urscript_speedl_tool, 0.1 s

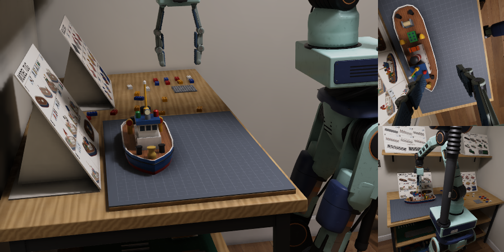R -32 252 1451, -1 100 0, 99 1 14, 70. Base. Camera 1321, -1 28 96, 100 4 0

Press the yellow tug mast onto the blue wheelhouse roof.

speedl(in_tool([0.003, 0.007, 0.003, 0.00, 0.00, 0.00]), a=5)
rq_move(127)
set_base([0.000, 0.000, 0.00])
